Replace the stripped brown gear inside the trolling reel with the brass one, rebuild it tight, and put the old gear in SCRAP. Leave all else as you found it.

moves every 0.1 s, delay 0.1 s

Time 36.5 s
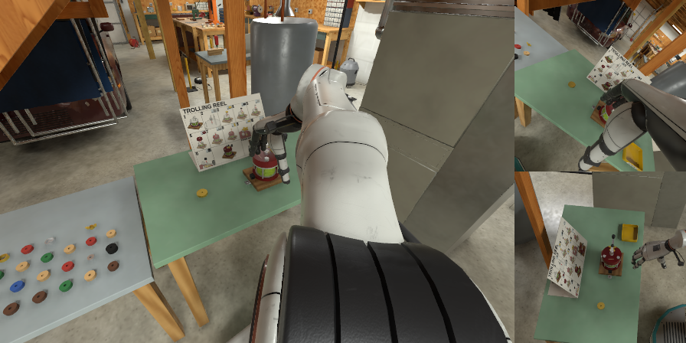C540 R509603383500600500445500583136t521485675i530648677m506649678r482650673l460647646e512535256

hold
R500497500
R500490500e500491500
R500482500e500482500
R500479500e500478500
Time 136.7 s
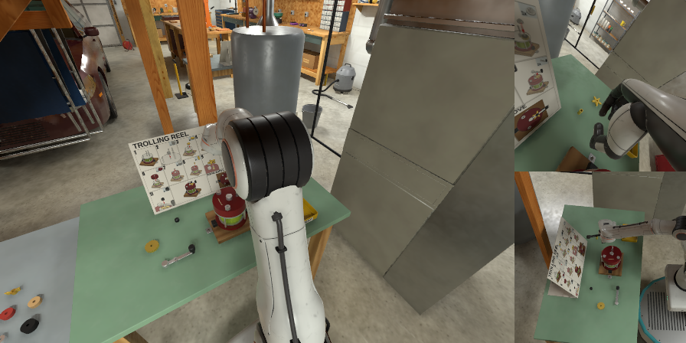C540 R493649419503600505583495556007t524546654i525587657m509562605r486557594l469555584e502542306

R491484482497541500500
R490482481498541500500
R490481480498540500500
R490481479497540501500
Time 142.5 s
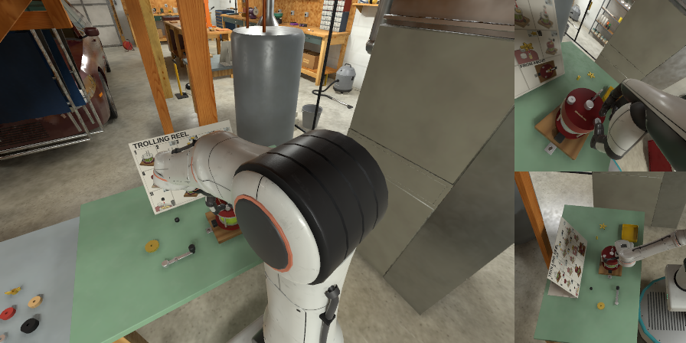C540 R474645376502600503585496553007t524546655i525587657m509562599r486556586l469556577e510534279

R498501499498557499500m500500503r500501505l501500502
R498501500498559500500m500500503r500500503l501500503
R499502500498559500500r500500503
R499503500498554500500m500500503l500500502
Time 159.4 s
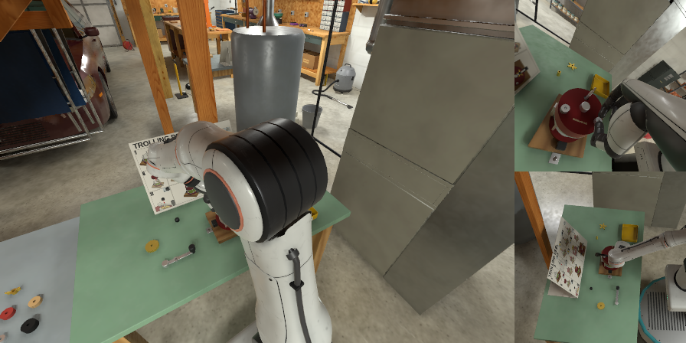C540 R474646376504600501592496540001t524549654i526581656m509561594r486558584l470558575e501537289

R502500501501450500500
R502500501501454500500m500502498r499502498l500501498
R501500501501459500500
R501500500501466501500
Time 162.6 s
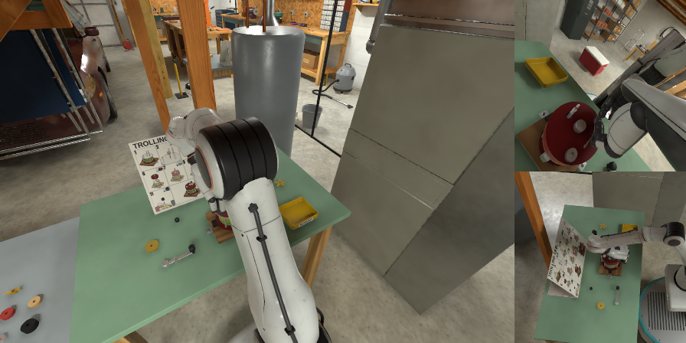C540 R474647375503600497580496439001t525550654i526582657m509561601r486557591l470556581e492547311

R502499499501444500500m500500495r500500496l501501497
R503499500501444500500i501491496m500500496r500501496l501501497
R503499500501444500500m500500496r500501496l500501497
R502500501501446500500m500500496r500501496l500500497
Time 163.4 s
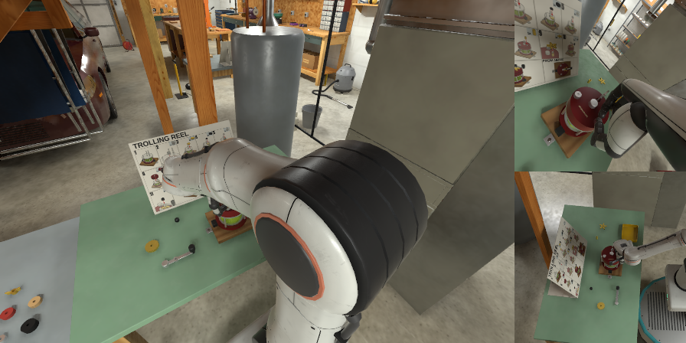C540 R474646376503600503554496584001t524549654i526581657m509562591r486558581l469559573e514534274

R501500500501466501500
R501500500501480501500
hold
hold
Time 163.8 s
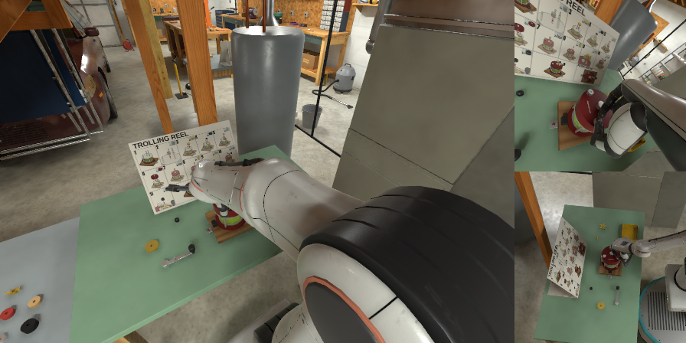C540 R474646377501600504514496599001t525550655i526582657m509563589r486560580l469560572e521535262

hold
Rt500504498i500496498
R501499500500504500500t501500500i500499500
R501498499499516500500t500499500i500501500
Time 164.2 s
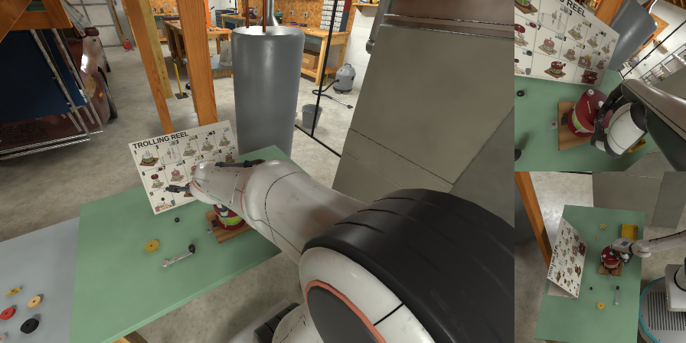C540 R474646376501600505515495599001t524550655i526582657m509563589r486560580l469560572e522535261

R501498499499530501500t500498500i500502500
R500499500500540500500t500497500i500503500
R499499500500546499500t500497500i500504500m500499504r500499502l500499502
R499499500499550499500m500499508r500496505l501496504
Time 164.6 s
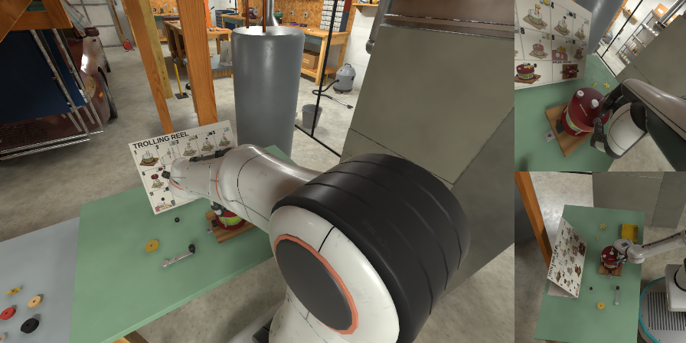C540 R475645376502600504558496581005t525547655i526585657m509563590r486560580l469560572e517534269

R499500500499553500500m500500508r500498508l500498506
R499501499499557500500m500500509r500499506l500499504
R499501499499558499500m499499508r500500504l501499507
R499502500498559499500t500501500r500500503l501499506
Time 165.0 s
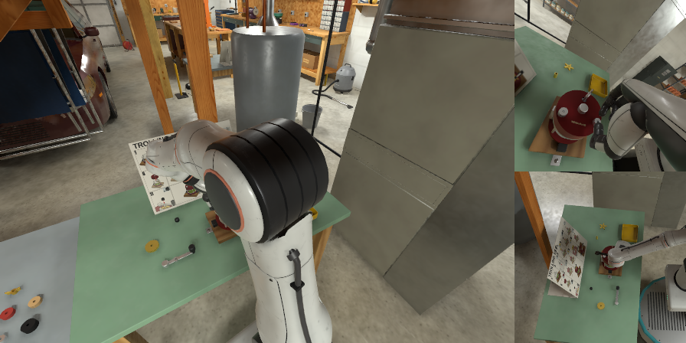C540 R475645376503600502599496513007t525546655i526587657m509562601r486557588l469557578e502537289

R498502500498558500500m500500503r500500503l501499505
R499502500498554501500r500500503
R500502500499545501500i499500499r500500503
R500502500499532501500t499505500i500494499
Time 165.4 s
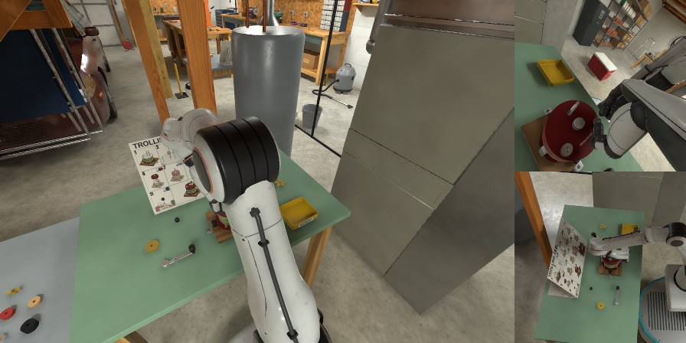C540 R474646375504600498577496437006t525547655i526587657m509562605r486557592l470555584e493545308

R500502500499515501500
Rt500504500
Rt501498500i501495500
Rt500500499i500498499
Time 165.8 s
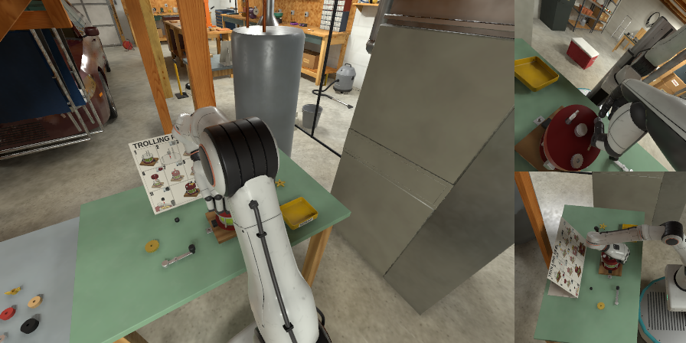C540 R474646376503600497563496422001t524550655i526582657m509562605r486557593l470555584e493548314

R501501499500500500500t501503498i501497498m500500497r500501498l500501498
R501501500500492500500i500498498m500500496r500500496l501501497
R501500499500477500500t500505499i500497499m500500495r500500496l501501496
R502500499500463500500t500505499i500496499m500500496r500500496l500501496
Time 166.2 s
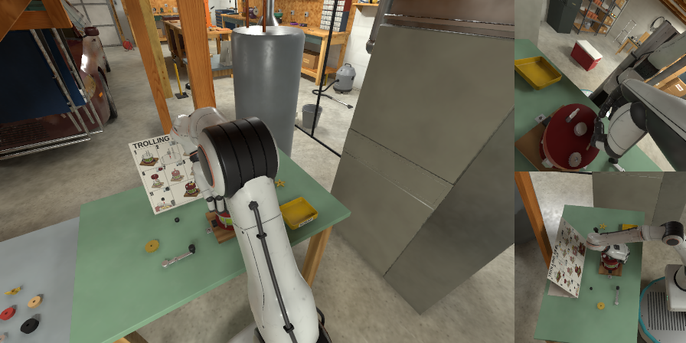C540 R474647375503600497570496429001t524549654i526582656m509562602r486557590l470556582e493547313

R502500499500452500500i501495498m500500496r499501496l500500497
R502500499500445499500t501506498i501494498m500500496l500501497
R503500499501444499500m500500496r500501497l500501497
R503500500501443500500t501507497i501493497m500500496r500501497l500501497
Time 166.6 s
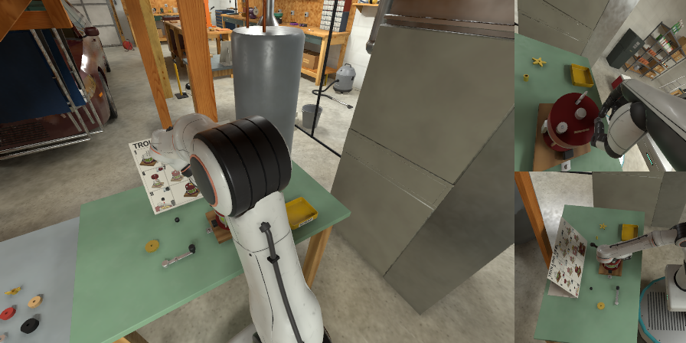C540 R474646376504600500600496496001t524549654i526582656m509562596r486558586l469557578e495541300

R503500500500444500500
R502500501500446500500t501508497i502492497m500501497r500501497l501501497
R502500501501450500500
R502501501501453500500t501509496m500501497r500501497l500501498
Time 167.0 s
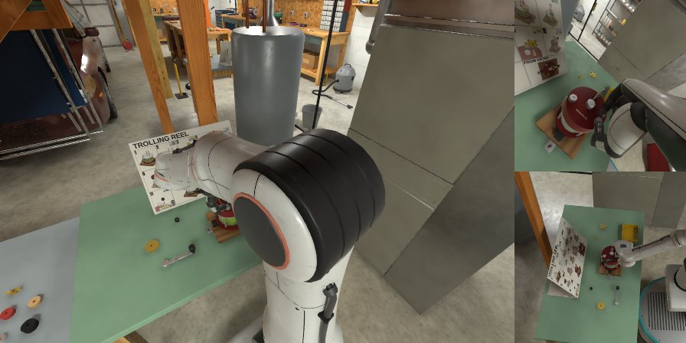C540 R474646376503600502569497572001t524549655i526581657m509563592r486559582l469558574e509534279

R501501500501458500500
R501501500501463501500i501492496m500501498r499502498
R501502500500468501500
R501502500500473501500
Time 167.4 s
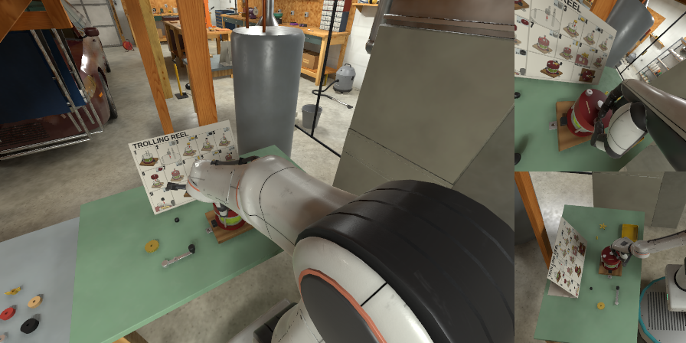C540 R474646377501600504514496599002t525549655i526582657m509564589r486560580l469559573e521535263

R501501499500478501500
R501501499501482501500
R501501500501485501500
R501501500500487501500
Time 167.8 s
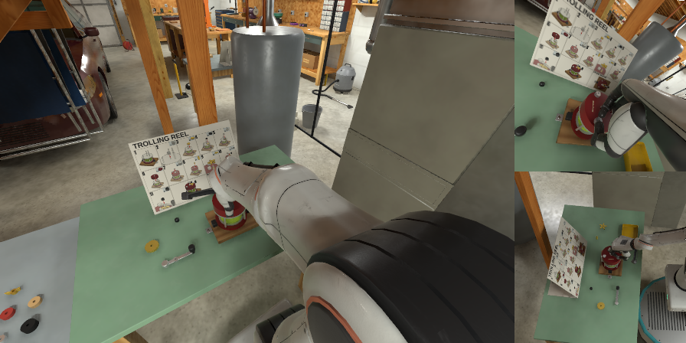C540 R474646377500600505481496598002t524550654i526582657m509564589r485561579l469559573e521535257

R501501500500488500500
R500501500500488500500
R500501500499488501500
R501501500499488501500
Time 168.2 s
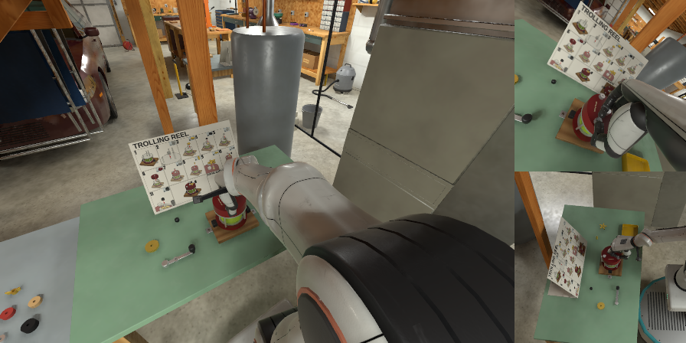C540 R475646377500600505463496593002t525550655i526582657m509564589r485561579l469559573e520535257

R500501499500487500500
R500501499500485500500
R500501500499483501500
R500501500499480501500
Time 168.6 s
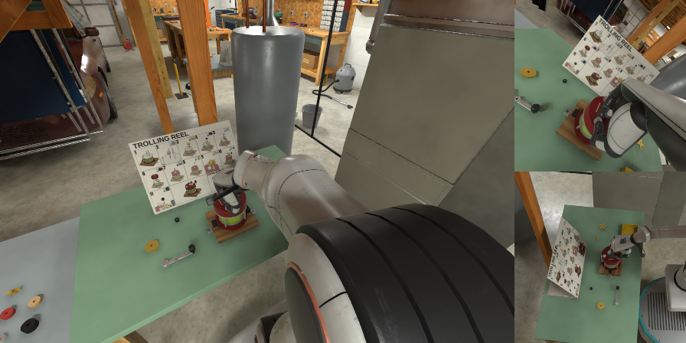C540 R475646377499600504444496583002t525550655i526582657m509564589r485561579l469559573e518535260

R500501500499477501500
R499501500499474501500
R499501500499470501500
R499501500499465501500
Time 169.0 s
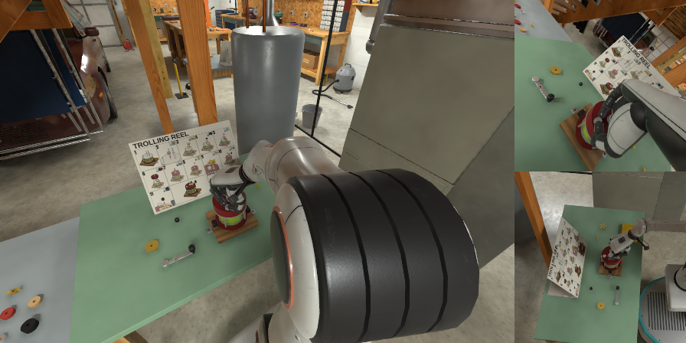C540 R475646377498600504418497557002t525550655i526582657m509564589r485561579l469559573e516534268

R499501500498458501500
R499501500498452501500
R499501500498447500500
R499501499498449500500
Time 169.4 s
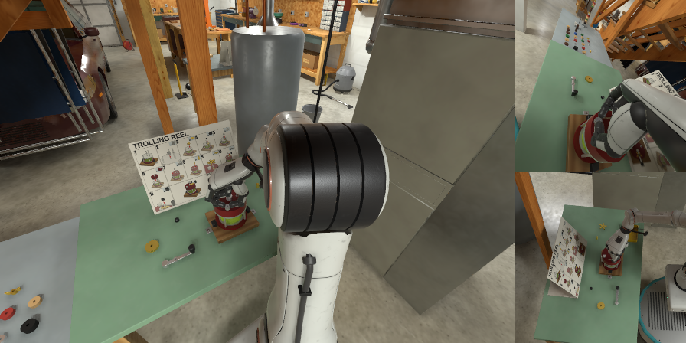C540 R474646377497600502400497492002t524550655i526582657m509564589r485561579l469559573e514535288

R499501499497458500500
R499501500497472500500
R500501500497487500500
hold
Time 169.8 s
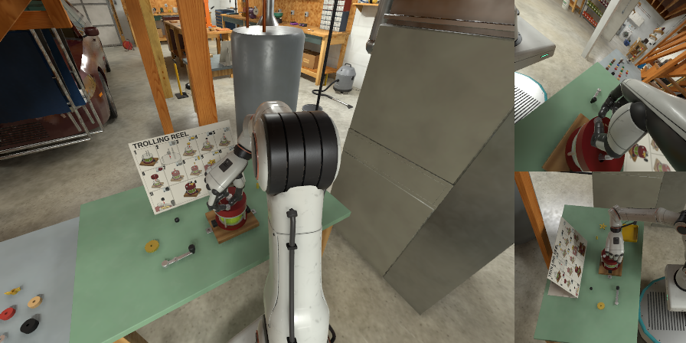C540 R474646377496600500419497441002t524550655i526582657m509564589r485561579l469559573e511541306

hold
R500500499t500507497i501492496l501500499
R500499499t500506498i501493497
R500498499t500505498i501494497
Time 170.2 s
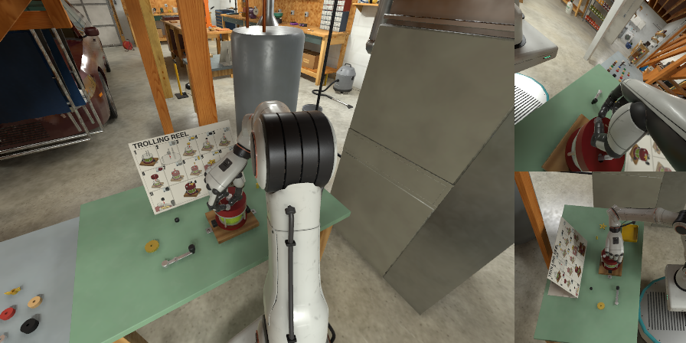C540 R474646377497600498420496440002t524550655i526582657m509564589r485561579l469559572e511542308

R500496499500501500500
R501493500500507500500t501505498i501495498
R501490500500514500500t501504498
R501484499500524500500
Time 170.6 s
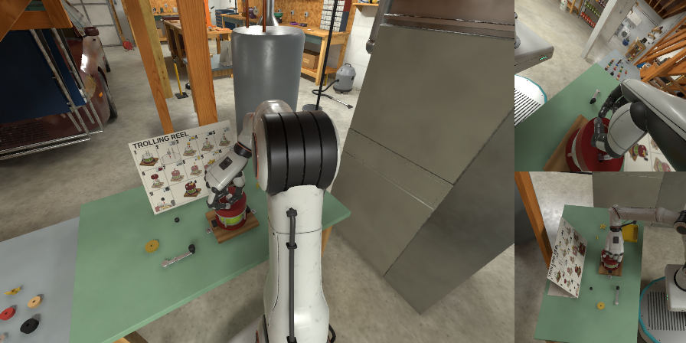C540 R474645377497600498416496447002t524549655i526581657m509564589r485561579l469559572e511541306

R501479499500532500500l500500501
R502475499501538500500i500496498r500500501
R502475499501540500500m500500501
R500477498502541500500
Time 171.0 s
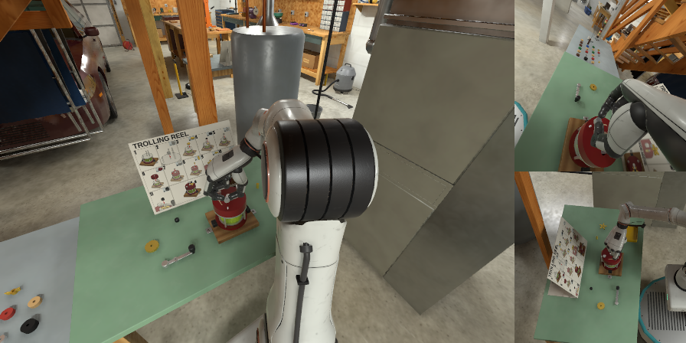C540 R474636377497600499400497494002t524549655i526581657m509564589r486561580l468559573e514536291

R498483498502540500500i501496498
R494492497502536501500m500499501
R492500498502532501500l501499501
R490507497502529500500r500500501
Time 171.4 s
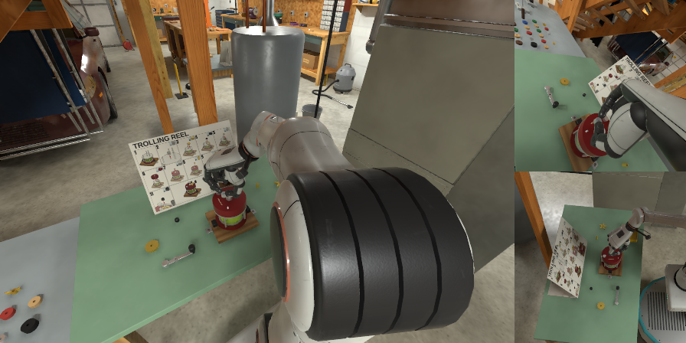C540 R472630377497600501413497549002t524549655i526581657m509563591r486561580l468559573e516534269

R489511497501526499500
R490511497501522499500
R491509498502519500500
R492507498502516500500
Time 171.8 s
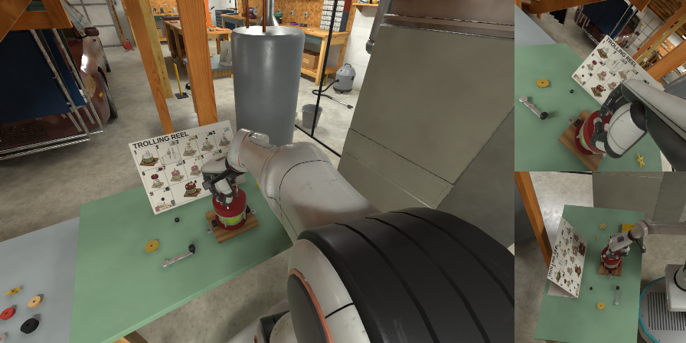C540 R468635376498600502438497578002t524549655i526581657m509563591r486561581l469558574e519535259

R492507498502514500500
R493507499501513500500
R494507498501512499500
R494506499501512499500
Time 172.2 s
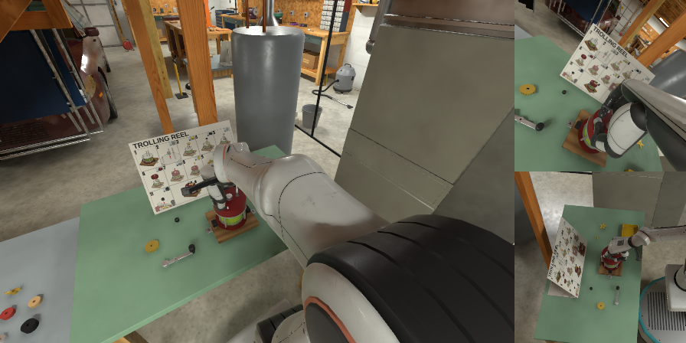C540 R465638376498600503456496590002t524549655i526581657m509563591r486561581l469558574e521535257

R493506498501512500500
R493507498500512500500
R493508498500513500500
R492509499500514500500
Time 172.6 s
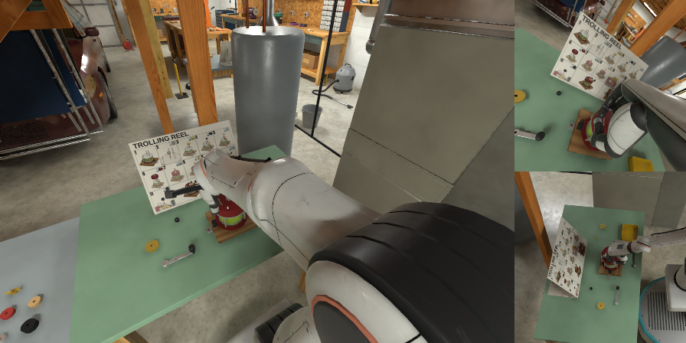C540 R461641375499600504473496596002t524549655i526581657m509563591r486561581l469558574e522535259

R490511498500516500500
R487515498500519500500
R483518498500521499500
R477525497500523499500
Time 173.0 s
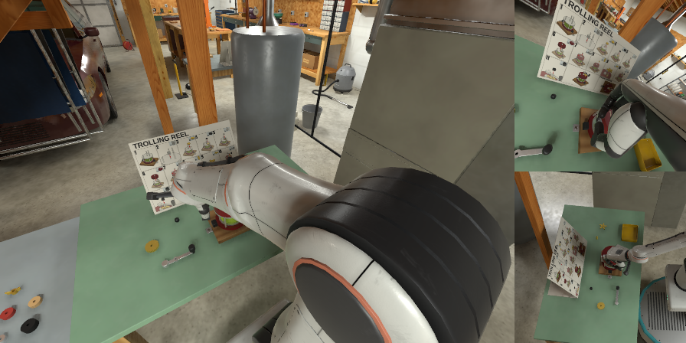C540 R456647374500600504500496600002t524549655i526581657m509563591r486561581l469558574e520534266

R470532495501523500500
R466538494501518500500
R465540495500512500500
R471539496499507500500
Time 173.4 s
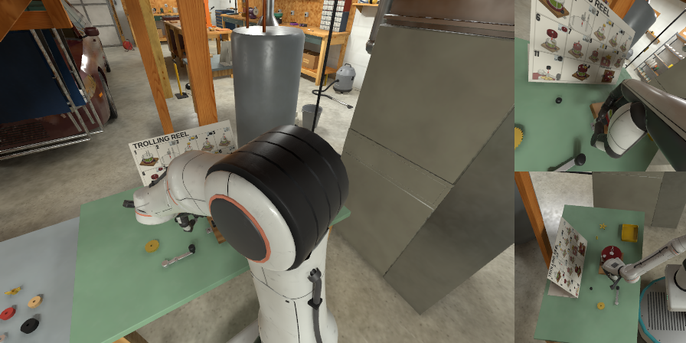C540 R443662372502600505530495595002t524549655i526581657m509563591r486561581l469558574e504535282

R479535496499504501500
R488527498500502501500
R497519499
R501512500
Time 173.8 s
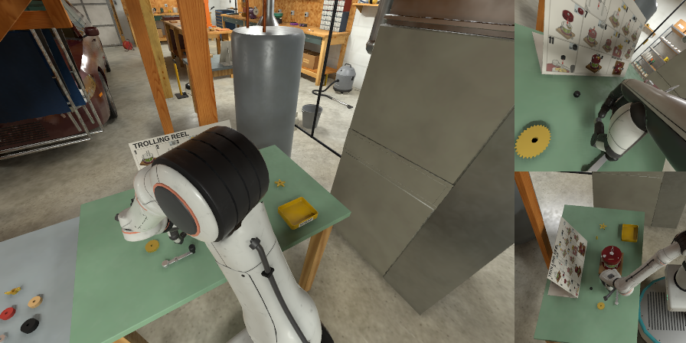C540 R435676370502600504535496593002t524549655i526581657m509563591r486561581l469558574e488541292

R502508500
R501504500
hold
R501500499
hold
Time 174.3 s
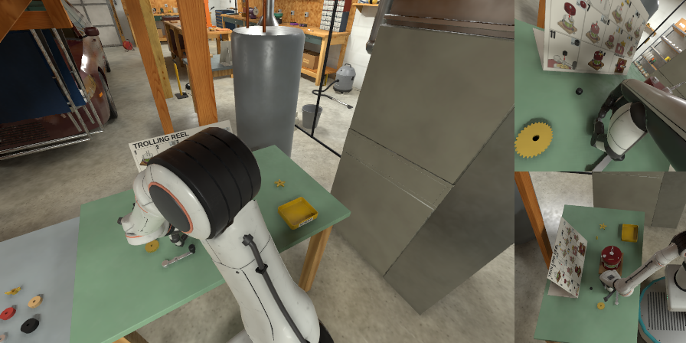C540 R434680370502600504535496594002t524549655i526581657m509563591r486561581l469558574e485542293

Rt500503499i500497498
R501501500t500501499i500499499
Rt500499500i500501500
hold
Rt500498500i500502500
Rt500497500i500503500
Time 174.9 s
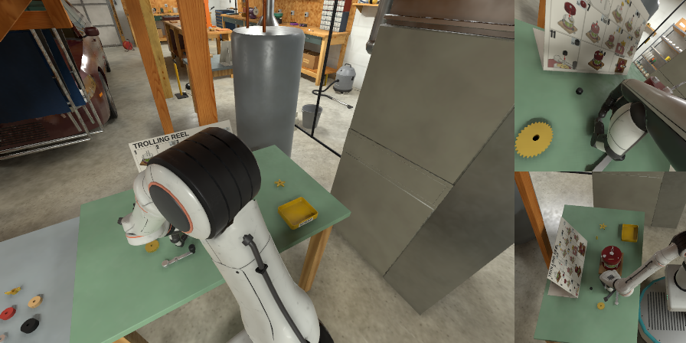C540 R434680370502600504535496594003t524548654i526582656m509563591r486561581l469558574e485542293

R501499499t500498500i500502500
R501492500i499504500m500499505r500498503l501498503
R501483500500501500500m500499508r500498506l501497504
R507473505500502500500m499499510r500499506l501498508
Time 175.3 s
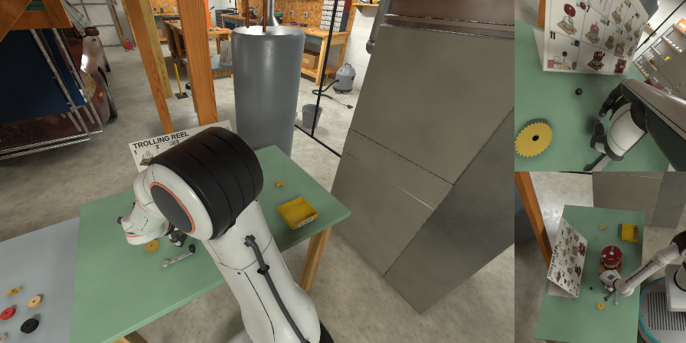C540 R435678370502600504535496593007t524546654i525586656m509562594r486559583l469557576e486542293

R514465510500503500500m499500508r500500505
R521461516500505500500m500499505r500501504l501500505
R525461520500508500500m500500503r500500503
R527461521499515500500i500499500m500501502r500500502
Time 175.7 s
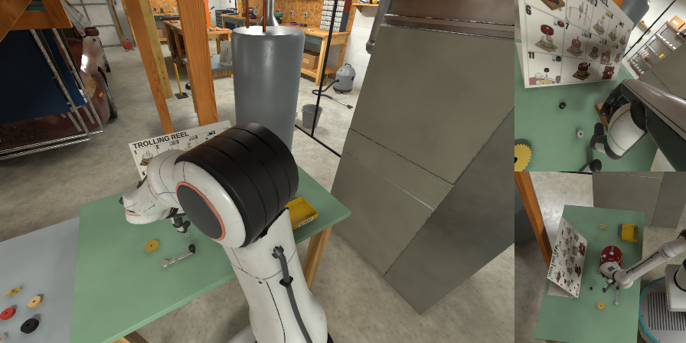C540 R441662376502600504541496591007t524546654i525588656m509561603r486559590l470555583e495538288

R527461521499523500500r500499502l500500501
R526462520500531499500m500501501
R523467518500537499500
R519472516499540499500r500499501
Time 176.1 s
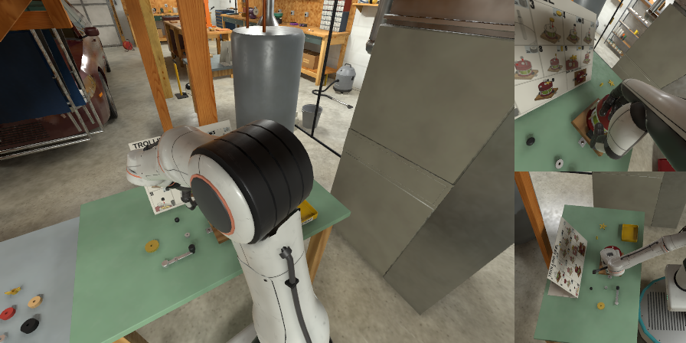C540 R453645385502600503573497568007t524546654i525588657m509562605r486558593l469555584e498537289

R517476514499540499500
R516477514499540499500r500499501
R515479513499539499500
R513491511499534499500
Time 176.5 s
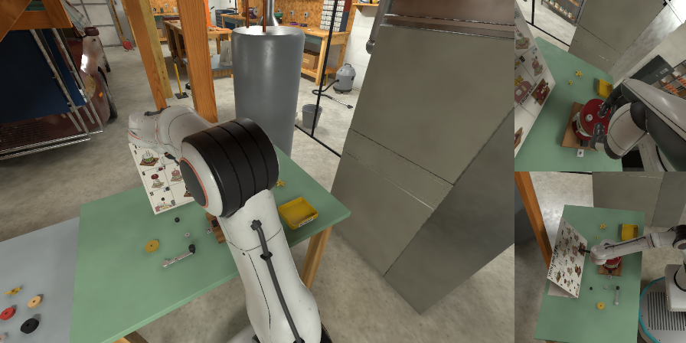C540 R460634391502600501599498514007t524546654i525588657m509562605r486557594l470555585e491542301

R510507508499526500500
R506521505500515499500
R503529501500505499500
R501527499
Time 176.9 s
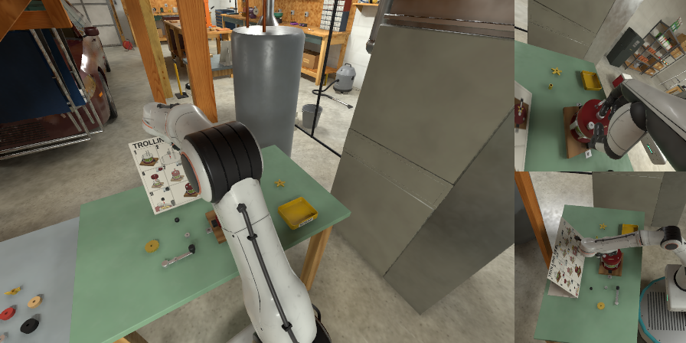C540 R464639394503600500598497481007t524546654i525588657m509562605r486557594l470555585e487549312

R501522499
R501512499
R501504499
hold
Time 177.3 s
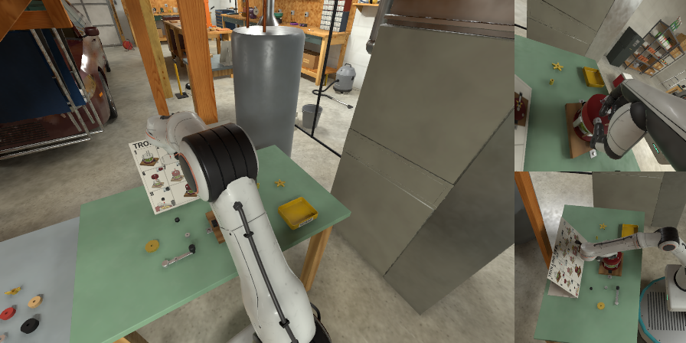C540 R464646394504600500598496481007t524546654i525587656m509562605r486557594l470555585e485551314

hold
R502502500500501502500t500504500i500496500
R503503500t500505500
Ri500495500
Rt500503500i500495500
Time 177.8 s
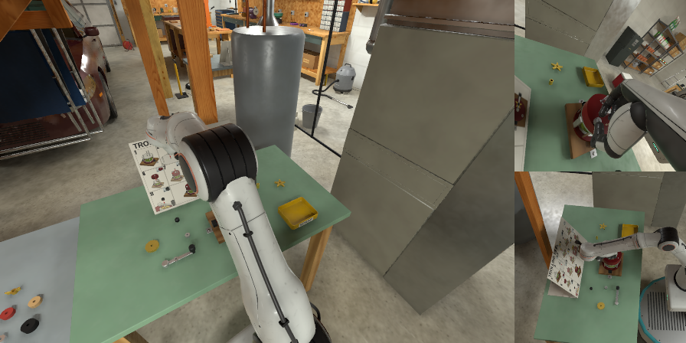C540 R464646394504600500598496480002t524549654i525584657m509562605r486557594l470555585e485551315

Rt500498500i500495500
Rt501502498i501497498
Rt502508496i502493495m500500496r500501496l501501497
Rt502515493i503488492r500500496l501501496
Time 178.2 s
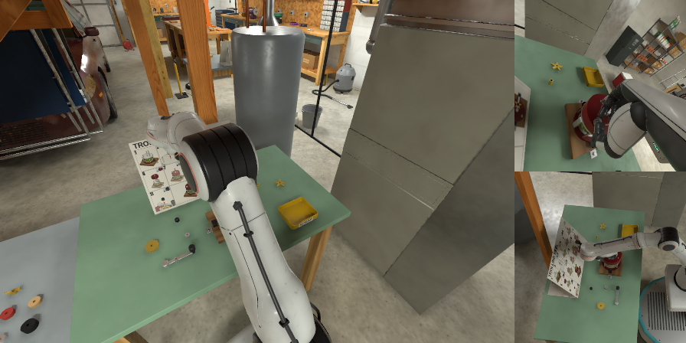C540 R464647394503600500598497480001t524549655i526581657m509562605r486557594l470555585e485551315

R502501500500497502500t502515493i503486492m500500495r500500496
R503501501500484502500t502516493i503484491m500500495r500500496l501501496
R503501501499470501500r500500496
R503501501499458501500m500500496r500501496l501501497
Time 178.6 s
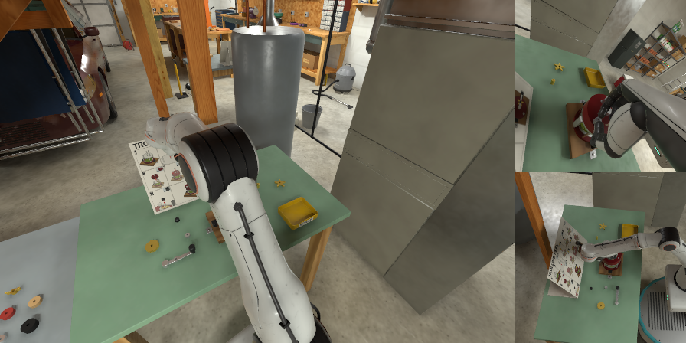C540 R464647394504600500599496489001t524549654i526581657m509562599r486557588l470557580e486550313

R503501502500450501500m500500496r500501496l500501497
R503501502501449500500
R502501502501451500500m500500496r499501496l500501497
R502501502500453500500
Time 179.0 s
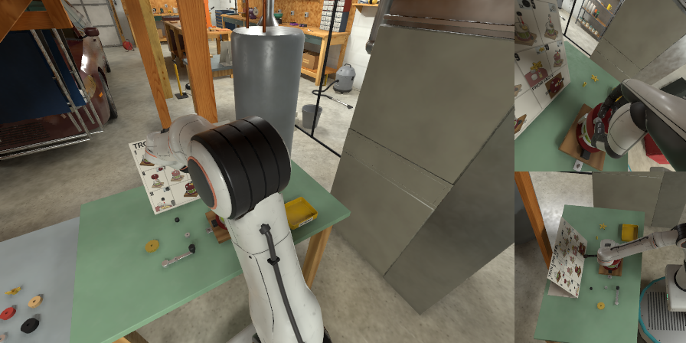C540 R464647395503600502583497556001t523549654i527581657m509562594r486558584l470558576e496540297

R502502501500455500500m500501497r499501497l500501497
R501502501501457501500
R501502501501462501500m500502498r500502499
R501502500501472501500
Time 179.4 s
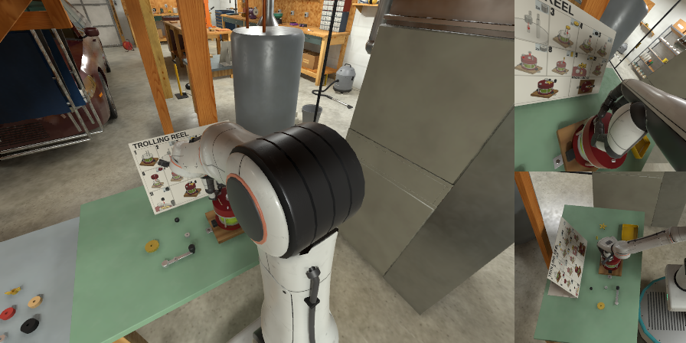C540 R464646395501600502528497596001t524549654i527581657m509563590r486559580l469559572e508535283

R501502500501486500500
R500502500501496500500
hold
hold
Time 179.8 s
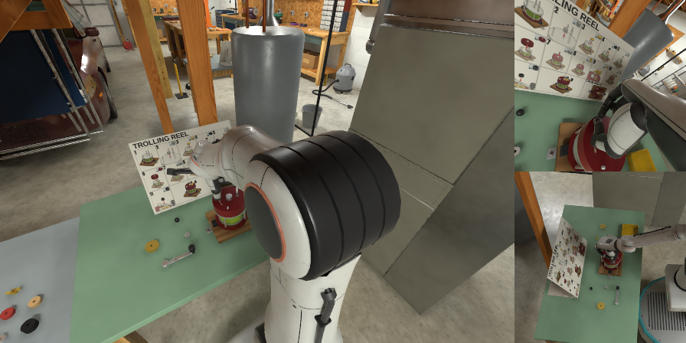C540 R464646396500600503502497600002t524549654i527581657m509564589r486560580l469559572e512534279

R500501500t502510496i501490495
R500501499500503500500t500502499i500498499
R500500499500514500500t500499500i500501500
R500499499500528500500t500498500i500502500
